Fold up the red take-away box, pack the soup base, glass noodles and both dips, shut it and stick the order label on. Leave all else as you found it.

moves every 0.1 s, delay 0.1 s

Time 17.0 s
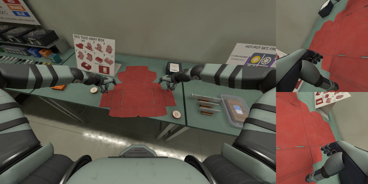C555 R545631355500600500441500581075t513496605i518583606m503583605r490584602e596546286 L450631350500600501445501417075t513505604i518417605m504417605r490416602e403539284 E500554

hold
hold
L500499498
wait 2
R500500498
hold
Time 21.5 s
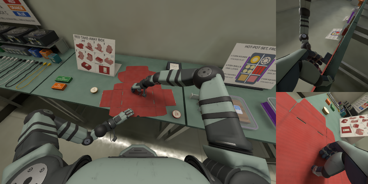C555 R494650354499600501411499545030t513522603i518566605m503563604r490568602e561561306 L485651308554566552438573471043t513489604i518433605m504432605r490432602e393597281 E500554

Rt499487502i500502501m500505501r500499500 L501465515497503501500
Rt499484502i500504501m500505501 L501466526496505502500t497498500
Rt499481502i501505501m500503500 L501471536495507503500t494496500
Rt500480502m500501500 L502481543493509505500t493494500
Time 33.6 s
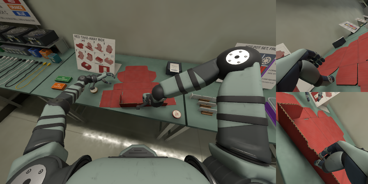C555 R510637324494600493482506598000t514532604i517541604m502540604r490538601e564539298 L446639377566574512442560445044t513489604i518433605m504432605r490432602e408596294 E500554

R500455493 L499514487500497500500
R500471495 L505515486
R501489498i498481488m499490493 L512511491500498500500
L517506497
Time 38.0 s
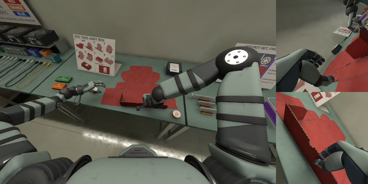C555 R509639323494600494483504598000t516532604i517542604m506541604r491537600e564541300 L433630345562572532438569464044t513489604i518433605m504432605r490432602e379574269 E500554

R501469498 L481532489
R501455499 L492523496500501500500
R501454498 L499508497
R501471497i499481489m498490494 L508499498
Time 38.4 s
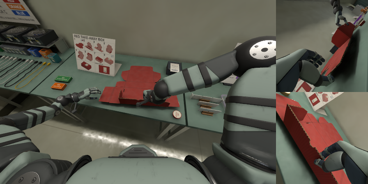C555 R510626322494600494483505598000t516533603i517543604m506542604r491537601e566532293 L426639340563571533438571467044t513489604i518433605m504432605r490432602e379581265 E500554

R501489498 L514499499
R501499500 L516500501
R501503501 L516500501
R501519500e495514513 L512498500
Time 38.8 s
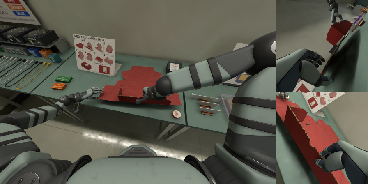C555 R510621322494600493483505598000t515533603i517543604m503540604r491537601e568528290 L431640340563571533437571467044t513489604i518433605m504432605r490432602e379580267 E500554

R501535499e491525521 L508497498
R501540498e489529521 L505497499
R501535499e491525516 L506495499
R501524499e494519511 L509486499
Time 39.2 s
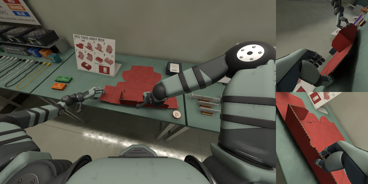C555 R510635322494600493483505598000t515533603i517543604m503540604r491537601e565536296 L434639340563571533438571467044t513489604i518433605m504432605r490432602e380579267 E500554

R502515498e496513507 L514476499
R502508498e498508504 L520467499
Re498506503 L526464500
L531467501
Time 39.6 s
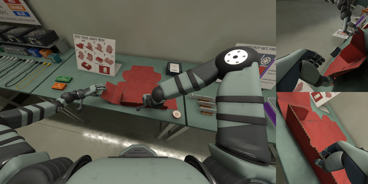C555 R509639323494600495483504598000t515533603i517543604m503540603r491537600e564540300 L440629341563571533438571467045t512490604i518433605m504432605r490432602e378574266 E500554

L529474501t501498500
L504496500
Ri499480488m502491495 L477518500
L463529499t501497500
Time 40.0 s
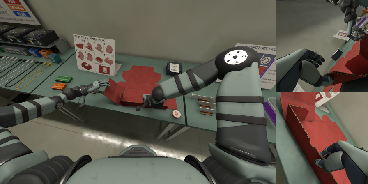C555 R509639323493600494483504598000t516533603i517543604m503540603r491537600e563541300 L445623341562571533437571467045t512490604i518433605m504432605r490432602e378569265 E500554

L463527498500499500500
L471509497498496503500e495505485
L481489495496492506500t500499500e489491471
Ri499482490m502493496r500499499 L495478494494488508500t500501500e488487463
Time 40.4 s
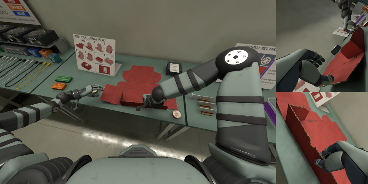C555 R510639323494600494483505598000t515533603i517543604m503540603r491537600e564541299 L433631340561572533437569465043t513488604i518433605m504432605r490432602e377574263 E500554

L506479493493487509500
L512481492492487510500
L513485492491487509500
L513487492490487509500
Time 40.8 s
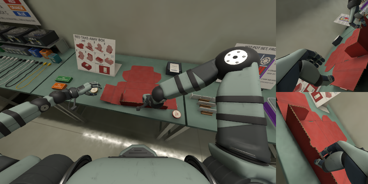C555 R509639323493600494483504598000t516533603i518543604m502540603r491537600e564541300 L432623338545582536437558447043t513488604i518433605m504432605r490432602e373571248 E500554

L514490493490487508500
L515492493490487508500
L516494492490487507500
L516496492490487507500
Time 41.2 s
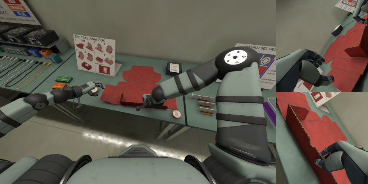C555 R509639323493600494483504598000t516533603i518543604m502540603r491537600e564541300 L438619334526592529444539427043t513489604i518433605m504432605r490432602e372571246 E500554

L515497493490487506500
L511498496494492504500
hold
L501500499499500500500
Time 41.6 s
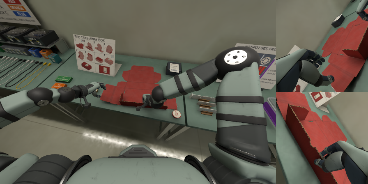C555 R509639323493600494483504598000t516533603i518543604m502540603r491537600e563541300 L442618332516596522454527416043t513489604i518433605m504432605r490432602e374562252 E500554

hold
hold
L508500497496495502500
L515500494491489505500
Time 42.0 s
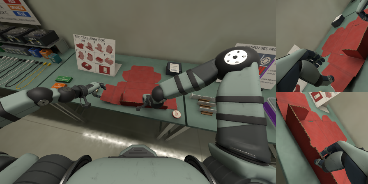C555 R509639323493600494483504598000t516533603i518543604m502540603r491537600e564541300 L442618331516596521454526415043t513489604i518433605m504432605r490432602e375561252 E500554

L519500493489487506500
L519500493489487506500
L518500493489487505500
Ri498481489m502492495r500499500 L517500493490487505500
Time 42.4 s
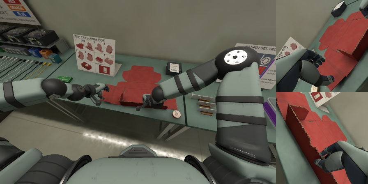C555 R509639323493600494483504598000t516533603i518543604m502540603r491537600e563541300 L449618328504600508470509405043t513489604i518433605m504432605r490432602e384545265 E500554

L511500495494492503500
hold
L500500499499499500500
hold
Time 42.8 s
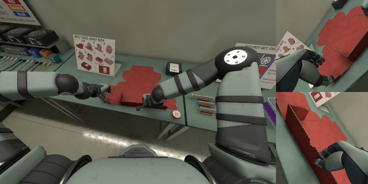C555 R509639323493600494483504598000t516533603i518543604m504540604r490537600e563541299 L452618326500600501479501402043t513489604i518433605m504432605r490432602e395535273 E500554

hold
L499500508503506497500
L496501516507512493500
L493502520508514491500
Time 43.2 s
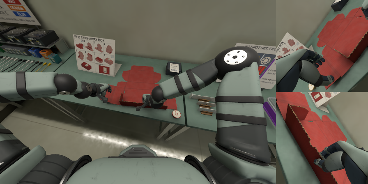C555 R509639323493600494483504598000t516533603i518543604m504541604r490537600e563541300 L452618327502600502476502403043t513489604i518433605m504432605r490432602e393536272 E500554

L493502520508514491500
L495502520509514492500
Rr500498499 L495502520509515492500
L495502520509515492500
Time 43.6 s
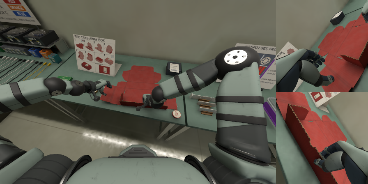C555 R509639323494600494483504598000t516533603i518543604m504541604r490537600e563541300 L450619337518598513456519412043t513489604i518433605m504432605r490432602e382550266 E500554

L495502520509514491500
L495503520508514491500
L495503521508514492500
L495503521509514492500
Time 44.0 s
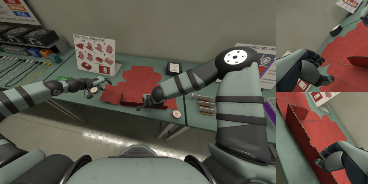C555 R509639323494600494483504598000t516533603i518543604m504540604r490537600e563541300 L448620346533592519442536427043t513489604i518433605m504432605r490432602e380558265 E500554

L495503521509514491500
L496506522508514491500
L496510523507514491500
L495518526507514491500
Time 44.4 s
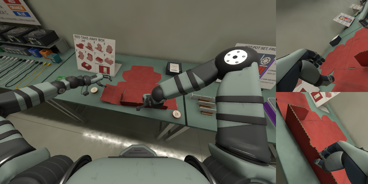C555 R509639323494600494483504598000t516533603i518543604m504540604r490537600e563541300 L446622355549585521434551445043t513489604i518433605m504432605r490432602e383563273 E500554

R501505498 L495526529506514491500
R501497497 L496532527504511493500
R501488497499499499500m500490494r501497499 L497535523502508495500e534560524
R501478494500496500500 L498535515501504497500
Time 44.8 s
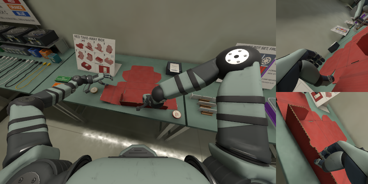C555 R510638322494600493483505598000t516533603i518543604m504541604r490537601e563540298 L444633366562577516432562461043t513489604i518433605m504432605r490432602e393580286 E500554

R501470488500491500500 L499534505500501498500
R501467486500490500500 L501524500
R501466491500493500500i498479488r500500499e518483483 L502511498
R500473496
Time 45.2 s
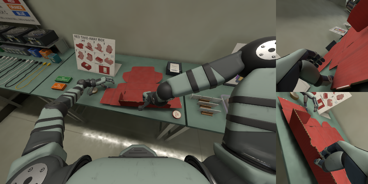C555 R510627318495600493472505596000t516533603i518544604m504540603r490535600e568532292 L444645370564575515433564463043t513489604i518433605m504432605r490432602e405598291 E500554

R500487499 L501500499
Rr501498499
Rm501492495r500499500
hold
